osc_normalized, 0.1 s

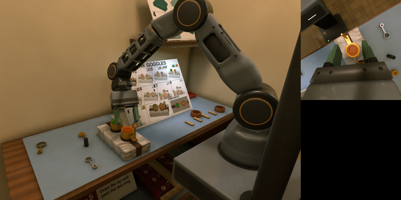R 387 221 976, -60 21 -77, 33 94 0, 56. Base. Camera -129 553 1291, 71 -60 -36, -64 -77 3

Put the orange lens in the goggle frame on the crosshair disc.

[-0.018, 0.008, -0.033, 0.000, 0.000, 0.000, -0.19, 0.000, 0.000, 0.000]
